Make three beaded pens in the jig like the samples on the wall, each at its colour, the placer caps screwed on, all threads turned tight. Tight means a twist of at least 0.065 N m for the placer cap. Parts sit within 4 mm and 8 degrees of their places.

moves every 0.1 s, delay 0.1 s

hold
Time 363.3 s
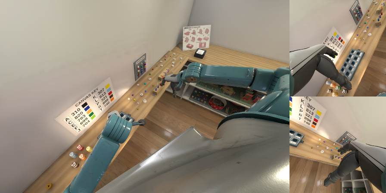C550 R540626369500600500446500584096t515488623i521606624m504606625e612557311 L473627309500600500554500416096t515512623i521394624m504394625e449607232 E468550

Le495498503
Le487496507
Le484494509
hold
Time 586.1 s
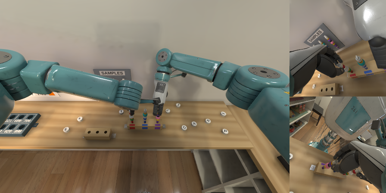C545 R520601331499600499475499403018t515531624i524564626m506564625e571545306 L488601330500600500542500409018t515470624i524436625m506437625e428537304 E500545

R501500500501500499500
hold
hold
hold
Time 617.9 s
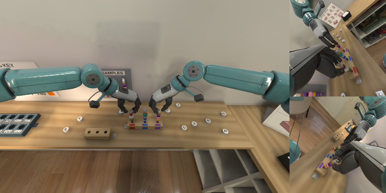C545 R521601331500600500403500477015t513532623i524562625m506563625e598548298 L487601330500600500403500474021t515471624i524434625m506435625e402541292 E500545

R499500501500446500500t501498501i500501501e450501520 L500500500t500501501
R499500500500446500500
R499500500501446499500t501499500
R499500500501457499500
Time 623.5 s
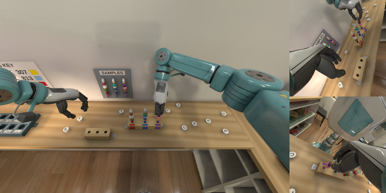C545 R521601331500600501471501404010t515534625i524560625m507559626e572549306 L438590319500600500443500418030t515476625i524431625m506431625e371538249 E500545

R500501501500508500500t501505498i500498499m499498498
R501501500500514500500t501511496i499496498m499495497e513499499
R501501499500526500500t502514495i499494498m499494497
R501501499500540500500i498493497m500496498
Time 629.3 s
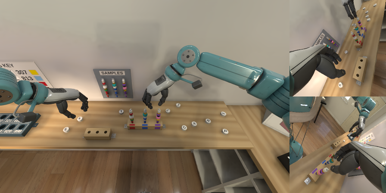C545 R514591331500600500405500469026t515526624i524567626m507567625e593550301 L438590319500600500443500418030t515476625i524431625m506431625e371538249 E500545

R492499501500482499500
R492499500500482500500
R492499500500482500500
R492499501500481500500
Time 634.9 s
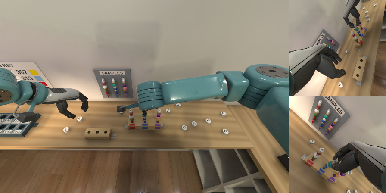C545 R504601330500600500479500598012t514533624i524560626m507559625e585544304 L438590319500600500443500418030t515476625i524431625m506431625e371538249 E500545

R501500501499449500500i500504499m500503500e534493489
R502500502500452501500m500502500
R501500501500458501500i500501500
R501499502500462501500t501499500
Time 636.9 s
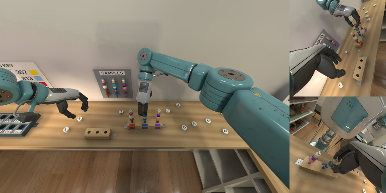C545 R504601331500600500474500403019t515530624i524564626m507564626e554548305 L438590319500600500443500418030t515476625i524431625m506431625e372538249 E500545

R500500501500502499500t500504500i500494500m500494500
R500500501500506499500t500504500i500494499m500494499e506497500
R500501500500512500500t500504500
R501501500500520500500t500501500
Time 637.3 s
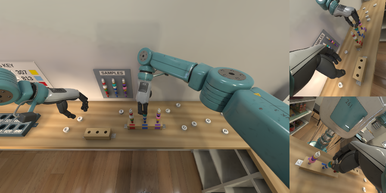C545 R504601331501600500468500405009t515533624i524558625m507558625e557547306 L438590319500600500443500418030t515476625i524431625m506431625e372538249 E500545

R501501500500535500500t500506498i499497499m499496499
R501501499501547501500t501512495i499494498m499494497e558501498
R502500499501552501500t502512496
R502500499500553501500i499494498m500494497
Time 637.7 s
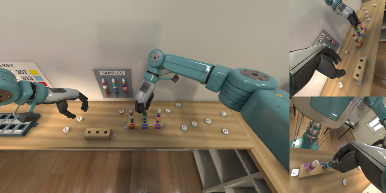C545 R505601331501600501417502444005t515536623i524556625m506556624e578548305 L438590319500600500443500418030t515476625i524431625m506431625e371538249 E500545

R501500499500551501500t501511497i498494498e543489490
R500500499500548501500
R500500499500543501500
R500500498500539501500
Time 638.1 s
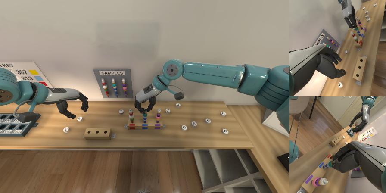C545 R505601331501600501400501504005t515536624i524556625m506556624e593541301 L438590319500600500443500418030t515476625i524431625m506431625e371538249 E500545

R500500498500537501500t501510496m500495498
R500500499499537500500t501509497i499495498
R499500499499538500500
R499500500500541500500
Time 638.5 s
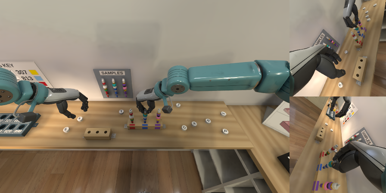C545 R505601330501600500417501556005t515536624i524556625m507556625e593536301 L438590319500600500443500418030t515476625i524431625m506431625e371538249 E500545

R499500500501546500500i499495499
R498499500501551501500
R498499500501553501500
R498500500500554500500e453508510
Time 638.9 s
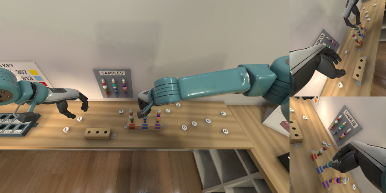C545 R504601330500600500481500598005t515536624i524556625m507556625e582541305 L438590319500600500443500418030t515476625i524431625m506431625e371538249 E500545

R499500500500554499500t501508497i499496498m499496498
R499500500500545499500t501508498m499496499
R499500499500525499500t501507498
Rt501509497
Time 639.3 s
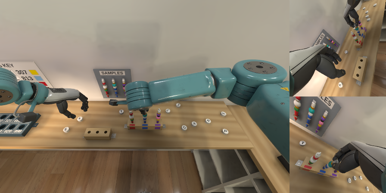C545 R504601330500600500539500592006t515535624i524556625m506556625e566544306 L438590319500600500443500418030t515476625i524431625m506431625e372538249 E500545

Rm500496498
hold
Rt501508498
R500500500500499500500t500505499i499497499m500497499
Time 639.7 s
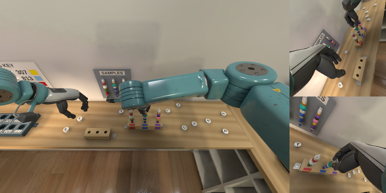C545 R504601330501600500542500591006t515536624i524556625m506556625e566544306 L438590319500600500443500418030t515476625i524431625m506431625e372538249 E500545

R500499500500496500500t500501500i500499500m500499500
R500499500500487500500t500499500i500501500m500501500
R501500500499468501500i500502500m500502500e530490498
R502500500499452501500t500499500i500502500m500502500
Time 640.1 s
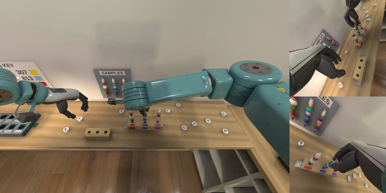C545 R504601330500600500519500598009t515534624i524558625m506558625e572542306 L438590319500600500443500418030t515476625i524431625m506431625e372538249 E500545

R502499500500446500500t500498500i500503500m500503500
R501500500500445500500t500497500m500503500e546492489
R501500500500446500500i500503500m500504500
R501500500499449501500i500503500e528487490
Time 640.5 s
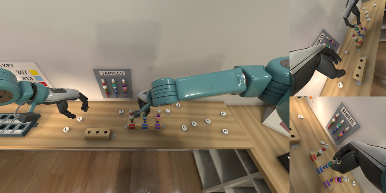C545 R505601329502600500436501577016t515531624i524561625m506562625e590539302 L438590319500600500443500418030t515476625i524431625m506431625e372538249 E500545

R501499501499455501500
R501499502500461501500t500499500
R500500502500465501500
R500499503500465500500
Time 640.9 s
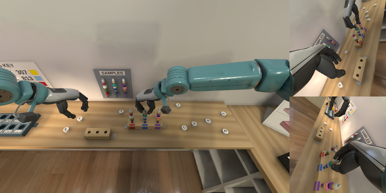C545 R505601330501600500404501530018t515531624i524563625m506563625e594536301 L438590319500600500443500418030t515476625i524431625m506431625e371538249 E500545

R500499502500464500500e493523503
R500500500500463500500
R500501500500457500500
R499500501500451500500
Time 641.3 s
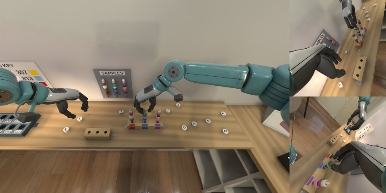C545 R505601331501600500402501480018t515530624i524563625m506563625e588546303 L438590319500600500443500418030t515476625i524431625m506431625e371538250 E500545

R498500501500447501500
R498500501500445500500
R499501500500445500500e436496506
R499500500501447499500
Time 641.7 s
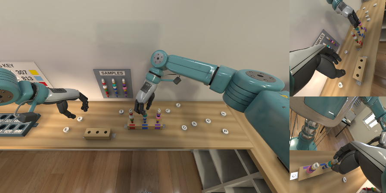C545 R504601331499600499446499416018t515530624i524563625m506563625e565548306 L438590319500600500443500418030t515476625i524431625m506431625e371538249 E500545

R499499500501465499500
hold
R502500501501498499500
R501500501
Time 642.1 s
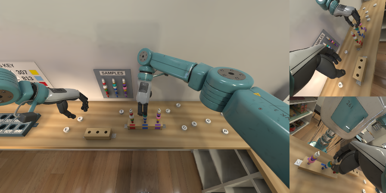C545 R504601331500600499474499403018t515530624i524563625m506563625e554547306 L438590319500600500443500418030t515476625i524431625m506431625e371538250 E500545

Rt500501500i500499500m500498500
R499500500501502499500t500504500i500496500m500495500
R500501499501504500500
R500501499500510500500t500504500i500496500m500496500
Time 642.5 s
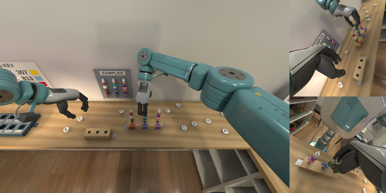C545 R504601331500600501472501404011t515533624i524560625m506559625e556547306 L438590319500600500443500418030t515476625i524431625m506431625e372538249 E500545

R500501499500517500500t500503500i500497500
R501501500500530500500i500499499m500498499e538502501
R502501500500544500500t501507498i499497499m500497498
R502501500500552500500t502511496i499495498m500495497
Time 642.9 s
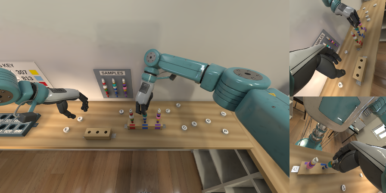C545 R504601330501600501427501432006t515536624i524558625m506557625e570548306 L438590319500600500443500418030t515476625i524431625m506431625e371538249 E500545

R502500499500553501500t502511496e555496491
R501500499500552501500t502511496i499494498m500495498
R500500500500551501500e537478490
R500500500500545501500t502511496i498493498m500494498
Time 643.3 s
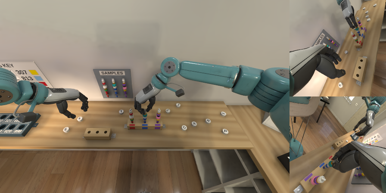C545 R505602330502600500400502493005t515537623i524558625m506556624e590543302 L438590319500600500443500418030t515476625i524431625m506431625e371538249 E500545

R501499499500538501500
R500499499500534501500e505473497
R500500499500533501500
R500500499500534500500
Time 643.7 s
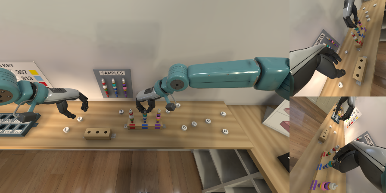C545 R505601330501600500410500544005t515537623i524558625m507556625e593533301 L438590319500600500443500418030t515476625i524431625m506431625e372538249 E500545

R499500499500536500500t502510497i499494498m499496498e492497503
R499500500500541500500
R499500500500547500500t502509497
R498500500500552501500e465507511
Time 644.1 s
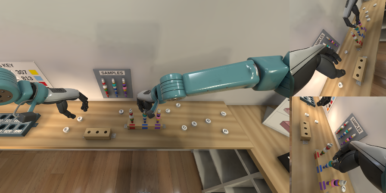C545 R505601330501600500451501587005t515537623i524558625m506555624e588534303 L438590319500600500443500418030t515476625i524431625m506431625e371538249 E500545

R498499500501553501500
R498499501501553500500t502508498m500497499
R499500500500553499500e451509506
R499500499500540499500
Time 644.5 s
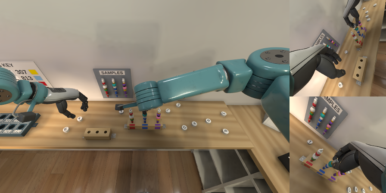C545 R504601330500600500533500594005t515537624i524558625m506556625e569537306 L438589319500600500443500418030t515476625i524431625m506431625e372538249 E500545

R499500499500519499500t502509497m500496498
Rt502508498m500496499
hold
Rt502507498i499495499m500497499
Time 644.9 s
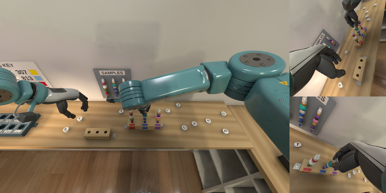C545 R504601330501600500542499591005t515536624i524557625m506555625e565538307 L438590319500600500443500418030t515476625i524431625m506431625e371538249 E500545

hold
R500500500500498500500t501503499i499498499m500499499
R500499500500495500500t499500500i500500499m499500500
R500499500499482500500t500499500i500501500m500501500
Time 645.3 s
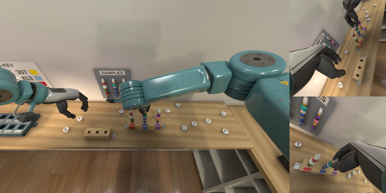C545 R504601330501600500535500594007t514535624i524558625m505556625e565538307 L438590319500600500443500418030t515476625i524431625m506431625e372538249 E500545

R501500500499462500500t500499500i500502500m500502500e534491497
R502500500500449501500t500498500i500502500m500503500
R502500500500445501500t500497500i500503500m500504500e548492491
R502500500500446500500t500496500i500503500 Le499498500
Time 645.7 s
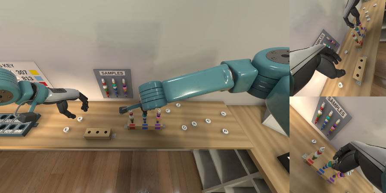C545 R504601330500600500473500596012t514533624i524561625m506559625e582535305 L438590319500600500443500418030t515476625i524431625m506431625e371538250 E500545

R501500500499447500500m500504500
R501499501499451500500t501498500m501503500e521486491
R501500501500459501500
R500499502500466501500
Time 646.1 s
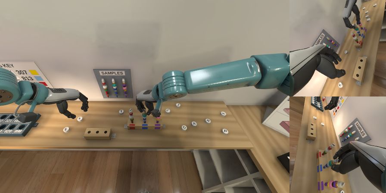C545 R505602330501600500414501551018t515530624i524563625m506563625e592530301 L438590319500600500443500418030t515476625i524431625m506431625e372537250 E500545

R500500502500468501500m500501500
R500499502500468500500
R500500501500467500500e499535503
R500500501500466500500e495541503
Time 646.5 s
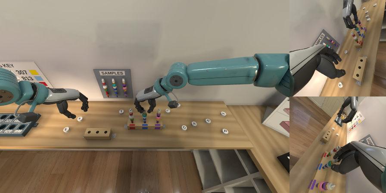C545 R505601330501600500400501506018t515530624i524563625m506564625e592537302 L438590319500600500443500418030t515476625i524431625m506431625e372537250 E500545

R501501501500460500500
R500500501500452500500
R498501500500447500500
R498500501500445500500e443504510
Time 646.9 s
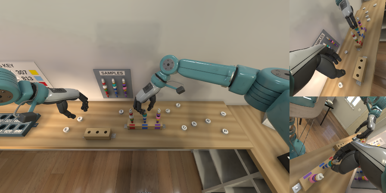C545 R505601331500600500415500447018t515530624i524563625m506564625e580548305 L438590319500600500443500418030t515476625i524431625m506431625e371537250 E500545

R499500501500445500500
R499500500501446499500
R499500500501461499500
R499499500501482499500
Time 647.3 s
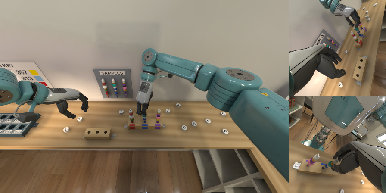C545 R504601331499600499471499404018t515530624i524563625m506564625e555548306 L438590319500600500443500418030t515476625i524431625m506431625e372537250 E500545

R501500501
hold
hold
hold
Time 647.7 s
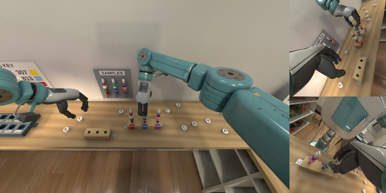C545 R504601331500600500475500403018t515530624i524563625m506564625e554547305 L438590319500600500443500418030t515476625i524431625m506431625e372537249 E500545

R499500500500502500500t500503500i500496500m500496500
R498500499500505500500t500504500i500495500m500495500
R498501499500511500500t500504500i500495500m500495500e513498502
R499501499500518500500t500504500m500496500
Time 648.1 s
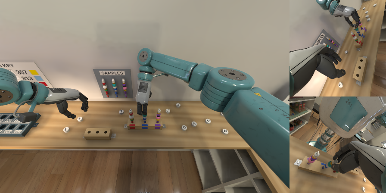C545 R503601331500600500464500407010t515534624i524558625m506559625e556547306 L438590319500600500443500418030t515476625i524431625m506431625e372537249 E500545

R501501500500532499500t500502499m500499499
R502501500500545500500t501507498i499496499m500497499
R503500500500552500500t501511497i498494498m500496498e560499494
R502500499500553501500t502511497m500495498
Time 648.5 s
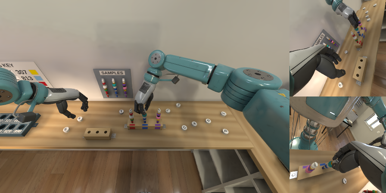C545 R504601331501600500419501441006t515536624i524557625m506557625e576548305 L438590319500600500443500418030t515476625i524431625m506431625e371537249 E500545

R501500499501552501500t502511496i498494497
R501500500501551501500t502509497i499494498e537476490
R501499500500544501500t502508497i499495498m499497498
R501499499499536501500
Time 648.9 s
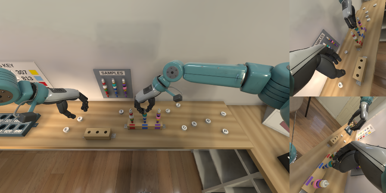C545 R505602331501600501400501509005t515537623i524558625m506556624e592539302 L438590319500600500443500418030t515476625i524431625m506431625e371537249 E500545

R500500499500533501500e504473497
R500499499500533500500e497474499
R500499499499533500500t501510497i499494498m500496499
R500500499500534501500t501511496
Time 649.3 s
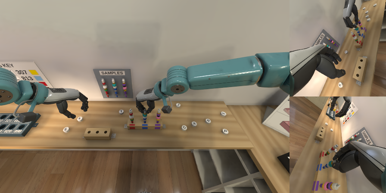C545 R505602330501600500416501554005t515537623i524557625m506556624e592530301 L438590319500600500443500418030t515476625i524431625m506431625e372537249 E500545

R500500500500539501500t502512496i499492497m500495498e488505505
R499500500500546500500
R498499500500551500500
R498499500501553500500t502510497i498493498e458504510
